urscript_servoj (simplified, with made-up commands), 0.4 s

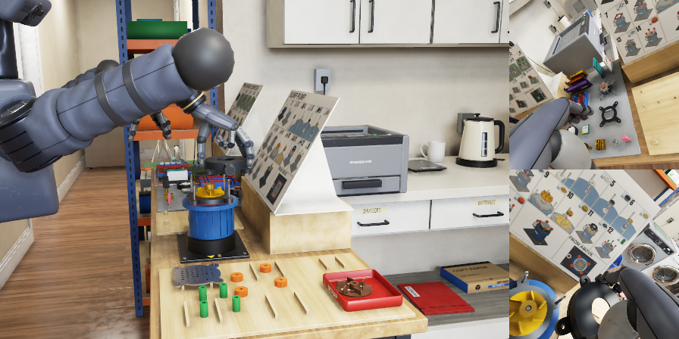R joints 120 43 -103 127 75 -92 102, 467 -162 238, 0 -1 -100, 93 -36 1, 89, tips 14 4 125, 22 109 123, 3 107 126, -15 103 122, -21 39 59. L joints 66 71 -42 126 70 -91 47, 471 305 240, 0 0 -100, -100 0 0, 96, tips 15 12 123, 21 -106 124, 4 -106 125, -13 -107 122, -28 -104 102. Torso joints 636. Base. Camera -62 -1149 446, 52 83 -20, 85 -53 -1
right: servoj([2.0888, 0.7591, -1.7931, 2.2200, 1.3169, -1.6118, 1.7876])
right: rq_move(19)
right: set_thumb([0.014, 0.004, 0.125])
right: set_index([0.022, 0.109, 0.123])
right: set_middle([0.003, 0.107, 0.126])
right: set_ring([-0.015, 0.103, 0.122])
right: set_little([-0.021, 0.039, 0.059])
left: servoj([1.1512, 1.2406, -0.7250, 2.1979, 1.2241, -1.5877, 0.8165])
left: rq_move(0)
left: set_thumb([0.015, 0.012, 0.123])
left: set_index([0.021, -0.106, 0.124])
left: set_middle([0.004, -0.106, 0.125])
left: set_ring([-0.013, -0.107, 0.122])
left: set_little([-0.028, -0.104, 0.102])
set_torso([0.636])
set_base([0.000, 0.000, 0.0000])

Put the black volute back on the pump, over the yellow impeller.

right: servoj([2.0402, 0.4625, -1.7760, 2.0892, 1.3322, -1.6135, 1.9478])
right: rq_move(58)
right: set_thumb([0.011, 0.036, 0.121])
right: set_index([0.022, 0.111, 0.122])
right: set_middle([0.004, 0.090, 0.127])
right: set_ring([-0.012, 0.089, 0.124])
left: servoj([1.1530, 1.2387, -0.7247, 2.1999, 1.2245, -1.5905, 0.8193])
